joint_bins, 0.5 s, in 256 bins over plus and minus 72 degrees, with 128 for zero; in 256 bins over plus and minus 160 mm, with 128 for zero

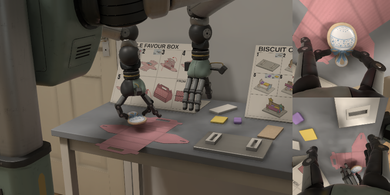R joints 102 44 -117 100 -71 5 -28, 533 -268 884, 0 0 -100, -99 12 0, 126, tips 0 -76 145, 23 74 147, 0 74 146, -23 73 147. L joints 84 7 -104 84 -72 -6 115, 505 -24 808, 3 -4 -100, -62 78 -5, 50, tips 0 36 133, 23 -85 143, 0 -32 132, -23 -78 145. Torso joints 728. Base. Camera -686 -664 1261, 86 43 -27, 44 -90 -4

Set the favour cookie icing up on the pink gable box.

128 128 128 128 128 128 128 255 128 128 128 128 128 128 128 128 128 128 128 128 128 120 126 136 127 123 198 72 128 128 128 128 128 128 128 128 128 128 128 128 128 128 128 128
